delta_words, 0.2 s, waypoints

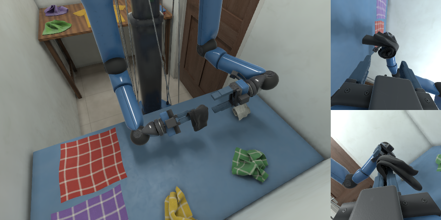R 120 506 374, 91 -24 33, 40 52 -75, 10. L 209 484 407, -91 26 -33, -27 -96 0, 72. Base. Camera 1444, 2 79 61, 100 -2 0

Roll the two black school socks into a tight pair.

R right 1 down 7 away 2 tipnear 8 cw 2 tipright 3 close 5 L right 1 down 8 away 2 tipaway 15 ccw 4 tipleft 5 B500500500
